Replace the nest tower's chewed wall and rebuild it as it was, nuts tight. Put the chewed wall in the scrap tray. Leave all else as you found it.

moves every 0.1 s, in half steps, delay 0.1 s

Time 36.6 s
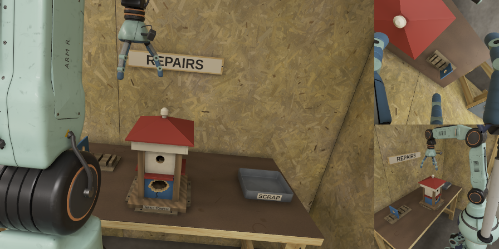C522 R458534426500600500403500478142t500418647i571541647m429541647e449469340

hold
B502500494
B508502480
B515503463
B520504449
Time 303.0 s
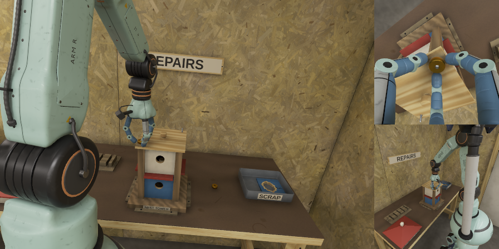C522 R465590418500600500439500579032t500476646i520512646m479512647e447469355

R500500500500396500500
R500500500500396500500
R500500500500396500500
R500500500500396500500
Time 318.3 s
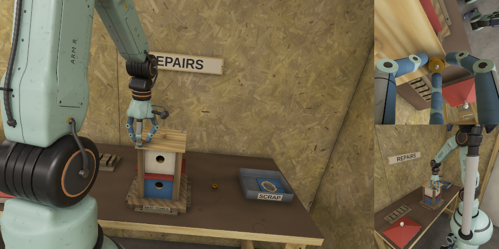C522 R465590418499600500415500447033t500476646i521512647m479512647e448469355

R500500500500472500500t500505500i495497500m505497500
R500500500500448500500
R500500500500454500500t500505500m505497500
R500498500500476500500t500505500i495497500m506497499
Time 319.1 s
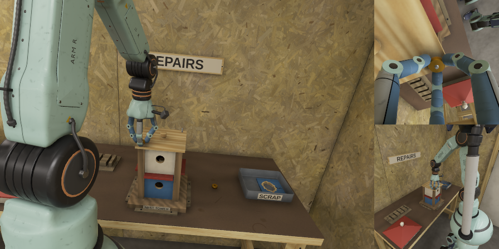C522 R465590418500600500407500464020t500482647i516508647m485510647e447469355

R500500500500606500500
R500498500500606500500t500518490m522485484
R500498500500606500500i476489485
R500498500500606500500
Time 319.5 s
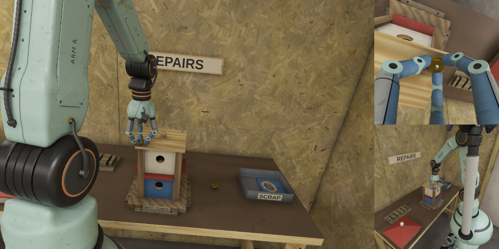C522 R465590418500600500409500542019t500483646i516508646m486510646e447469355

R500498500500606500500
R500498500500606500500
R500498500500606500500
R500498500500606500500
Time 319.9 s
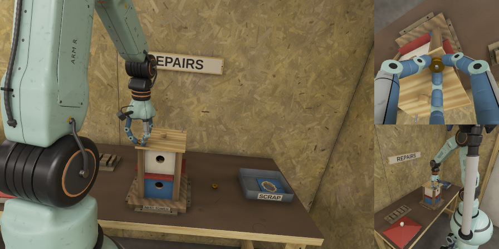C522 R465590418501600500477500597019t500483646i516508646m486509646e447470355

R500498500502606501500m521484485
R500498500502608501500
R500498500500606500500
R500498500500608500500
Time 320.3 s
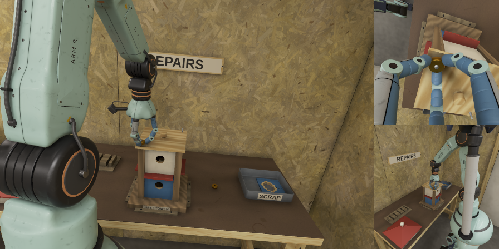C522 R465590418501600500546500589019t500482646i516508646m485509646e447470355

R500498500500606500500
R500498500502606501500
R500500500502608501500
R500498500500608500500t500515493i479491488m518486488
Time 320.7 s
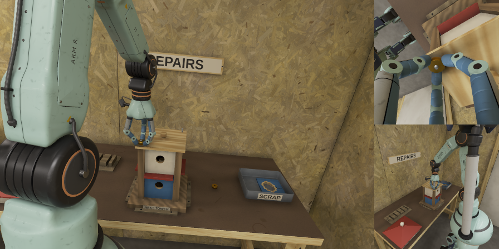C522 R465590418500600500596500527019t500482646i516508646m485509646e448470355

R500498500500604500500t500512494i482494491m514488491
R500500500500602500500
R500500500500584500500t500514494i480494490m515486490
R500498500500562500500t500516492i477494488m517484488
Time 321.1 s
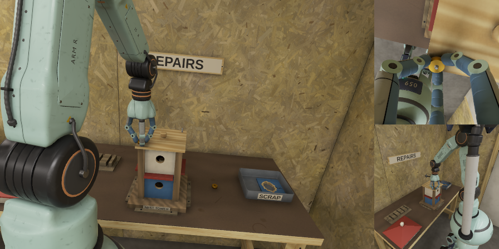C522 R465590418500600499590500457020t500482646i517506646m486511646e448470355

R500498500502534501500t500518491i475494486m518481486
R500500500t500519490i473494485m518479485
R500500500500502500500i474496485m518477484
Ri474497486
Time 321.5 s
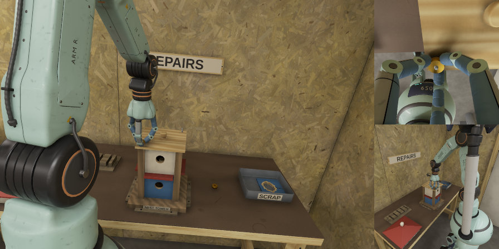C522 R465590418500600500583500444019t500482646i516505646m487512646e448470355

Rt500514493i482494490m516485488
Rt500505498i493499497m505493497
Rt500499500i501501500m499500500
Rt500497500i502502500m497501500
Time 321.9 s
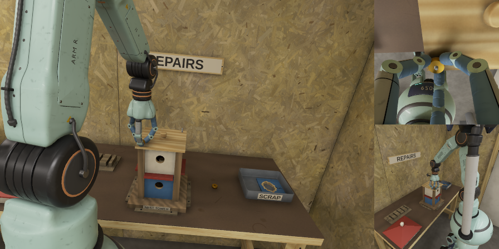C522 R465590418500600500583500444021t500481646i517505646m486513646e448470355

Rt500495500i504503500m496502500
Rt500493500i505506500m492501500
Rt500495500i504507500m493500500
Ri502505501m495499500
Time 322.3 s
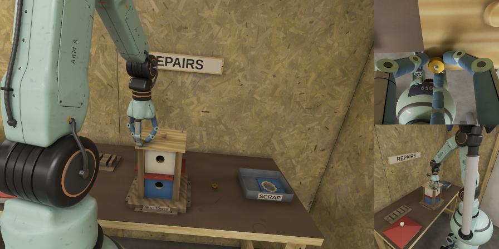C522 R465590418500600500583500444034t500474646i522510646m479515646e448470355

R500496500m498499500
R500478500
R504460500500498500500m500499500
R529452508500488500500
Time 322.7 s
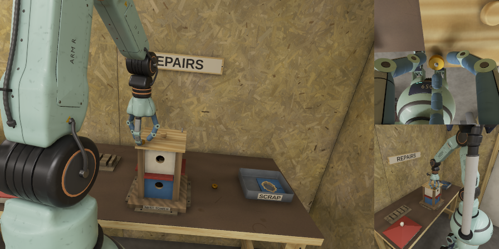C522 R465585418500600500583500444036t500474646i523513647m477514646e447469352

R557454520500474500500
R583468531498454499500
R596484536498438499500
R605494541500428500500
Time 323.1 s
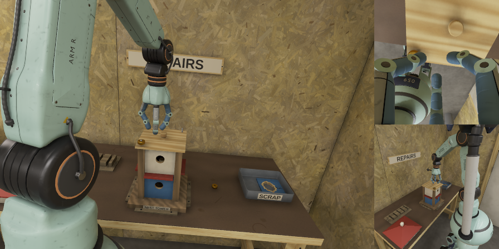C522 R485578425499600499598501481036t500474646i523513647m478513646e451470357

R605502541501428498500
R606514539501426498500
R604522538501426498500
R604534538501426498500
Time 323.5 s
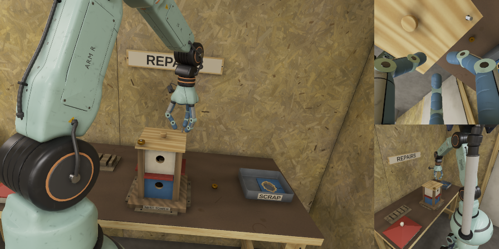C522 R505580433499600500595501530036t500474646i523513647m478513646e463477369

R598546537501426498500
R591560533501424498500
R583570531501426498500
R571584528501426498500
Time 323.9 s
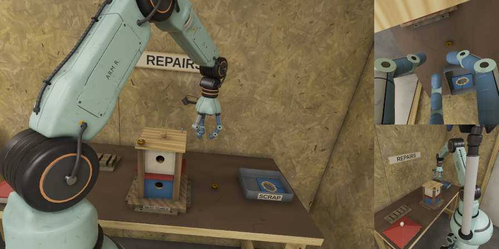C522 R526593441499600499564501576036t500474646i523513647m478513646e477490382

R560594524501426498500
R548602520501426498500
R539608516501426498500
R528610512501426498500
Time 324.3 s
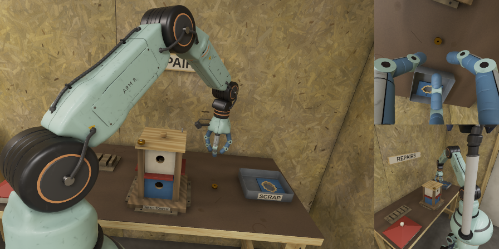C522 R537614445499600499514501599036t500474646i523513647m478513646e489505391

R518614509503426499500
R510606507503436499500
R507594504501448498500
R502574501501470498500
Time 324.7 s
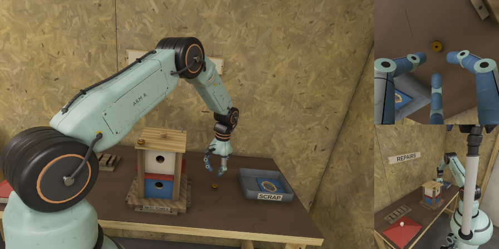C522 R540637446500600499467500594036t500474646i523513647m478513646e495520397

R499552502501488498500
R499526502501496498500
hold
hold
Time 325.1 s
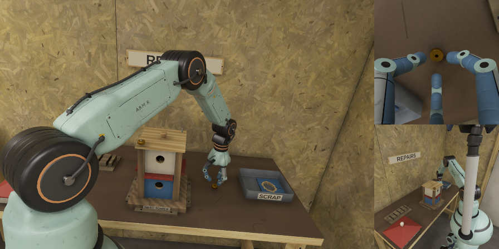C522 R540645446500600500461500592036t500474646i523513647m478513646e496524398

hold
R499518497
R499536497
R500538500
R500530500502500501500
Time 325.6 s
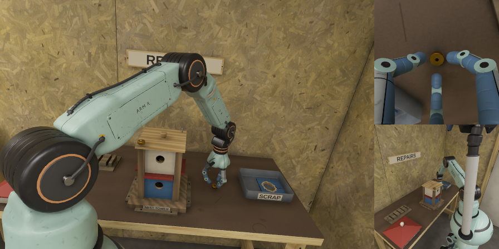C522 R540650446500600500461500592036t500474646i523513647m478513646e497528399

R500516500
hold
R500500500
hold
Rt500504500i495498500m504498500
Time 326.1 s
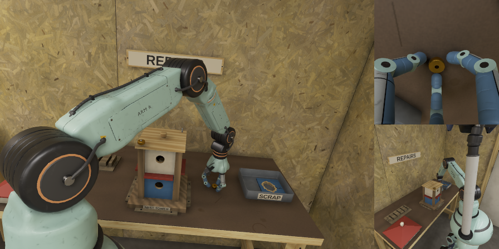C522 R540653446500600501461499592036t500474646i523513647m478513646e498529400

hold
Rt500504501i495498500m504498500
Rt500504501i495497500m504498500
Rt500504500i495497500m504498500
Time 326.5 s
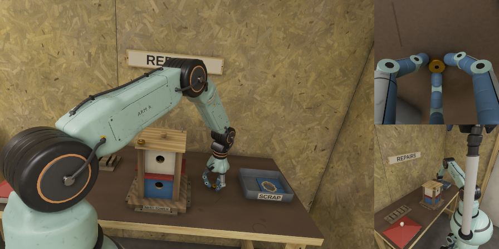C522 R540653446500600501461499592026t500479647i517510647m482511647e498529400

Rt500506500i495497500m504497500
Rt500502499i498499499m501499499
Rt500506497i492496495m507496496
Rt500510495i486492492m514493493
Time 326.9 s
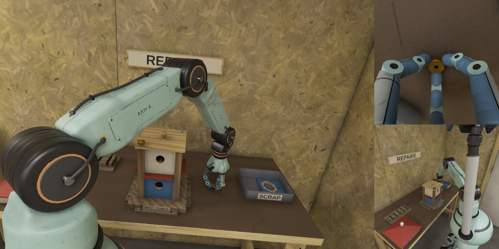C522 R540653446500600501461499592022t500481647i515509647m483510647e498529400

Rt500513494i483490490m517491491
R500496500
R500478500
R500456500500496500500
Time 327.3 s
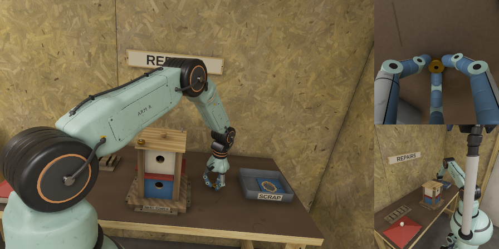C522 R540651446500600501461499592020t500482646i515509646m484509646e497528399

R498428499500478500500
R497400501498458499500
R495386502498444499500
R488384501497438501500
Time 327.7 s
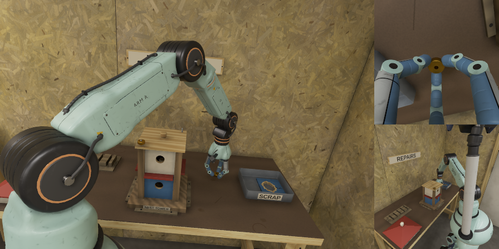C522 R540631446501600501437500578020t500482646i515509646m484509646e493515395

R486382502499434502500
R481384502499434502500
R472386501498434499500
R461392505498436499500
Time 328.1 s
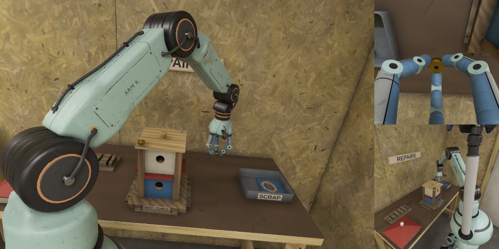C522 R535605446500600500407500538020t500482646i515509646m484509646e485500388

R451396508500436500500
R439402509499434502500
R421418509497434501500
R407436511498434499500
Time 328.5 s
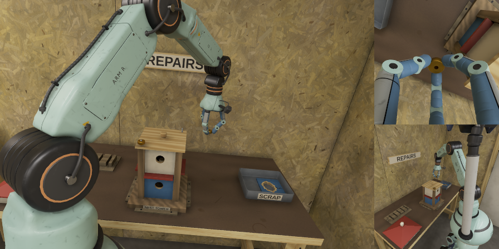C522 R521584448500600500401500488020t500482646i515509646m484509646e474489382

R401460512500440500500
R403480513499448502500
R427502510499466502500
R461516507499486502500
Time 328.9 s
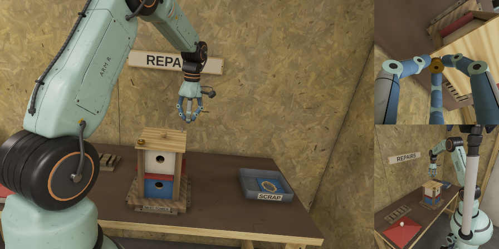C522 R502579450501600500412501452020t500482646i515509646m484509646e464483379

R485516503
hold
R501500498
Ri485490491m517492491
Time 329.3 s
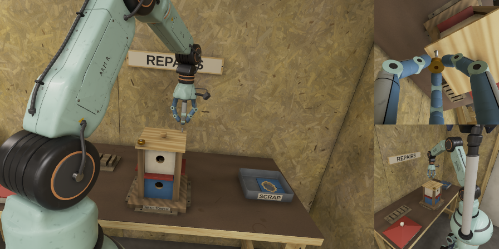C522 R500581451500600500413500451020t500482646i515509646m484509646e464483380

R500502500
R500510500
R500518500502500501500
R500520500
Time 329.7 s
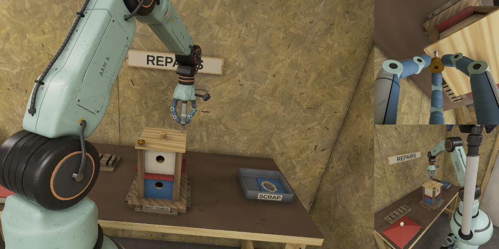C522 R500583451500600500413500451020t500482646i515508646m484510646e464484380

R500520500
R500518500
R500516500
R500510500
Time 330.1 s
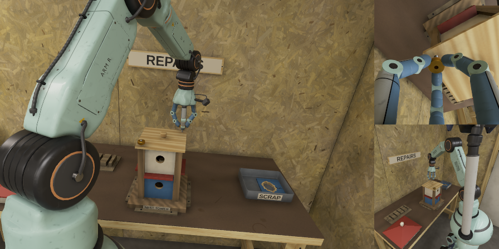C522 R500587451500600500413500451020t500482646i515508646m484510646e465485381

hold
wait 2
R500504500
R500508500i484492491
R500510500
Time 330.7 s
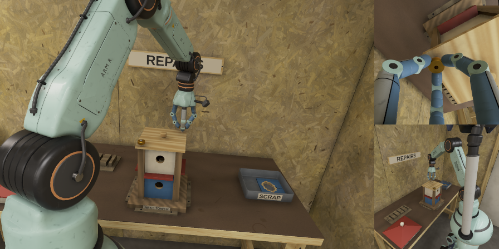C522 R500588451500600500413500451020t500482646i515508646m484510646e465485382

R500508500500504500500
R500506500500522500500
R500502500500546500500
R500500500500568500500
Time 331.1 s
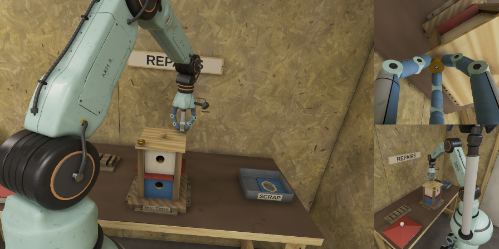C522 R500589451500600500408500461020t500482646i515508646m484510646e465485382

R500500500500586500500
R500500500500598500500
R500500500500604500500
R500500500500606500500
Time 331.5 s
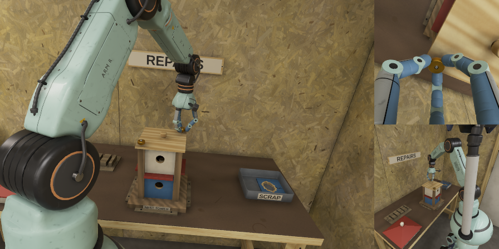C522 R500589451500600500404500527020t500482646i515508646m484510646e465485382

R500500500500606500500
R501500498500608500500i483492491m515490491
R501500498500606500500
R501500498500606500500
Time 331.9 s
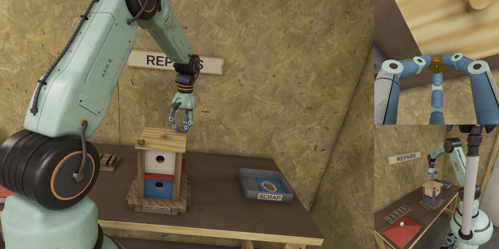C522 R500589451501600500454500589020t500483646i515509646m484510646e465485382

R503500499500606500500
R503500499502606501500
R503500499502608501500
R501500498500606500500
